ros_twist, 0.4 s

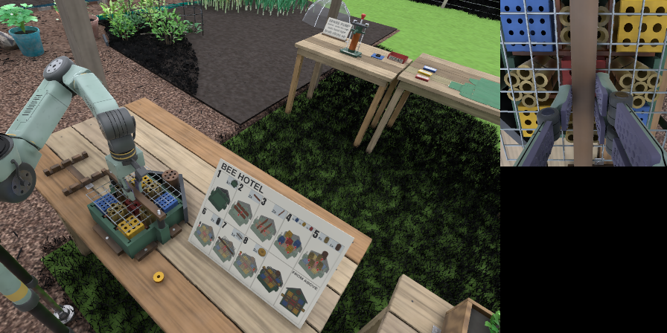R 471 -194 145, 0 0 -100, -100 -1 0, 21. Base. Camera 207 -785 821, 61 41 -68, 63 -77 10

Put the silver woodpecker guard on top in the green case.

twist: {linear: {x: 0.000, y: 0.000, z: -0.001}, angular: {x: 0.00, y: 0.00, z: 0.00}}
gripper: {position: 0.052}
cmd_vel: {linear: {x: 0.000, y: 0.000}, angular: {z: 0.000}}
